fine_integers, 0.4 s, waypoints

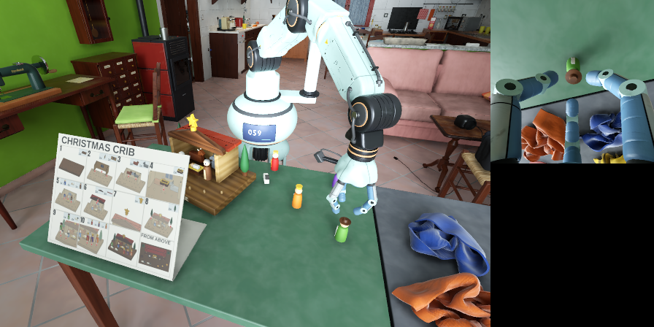R 569 266 122, -1 -1 -100, -56 83 0, 42, tips 0 -29 147, 25 14 147, -25 15 147. Base. Camera 1088 76 559, -84 -11 -54, -14 99 0
56926,26558,12167,9149,-29905,88,4164,0,-2878,14675,2483,1442,14683,-2498,1466,14671,0,0,0

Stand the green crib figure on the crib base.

57268,27642,9849,9171,-29979,22,4166,0,-2874,14679,2487,1453,14689,-2493,1469,14677,0,-11,-2
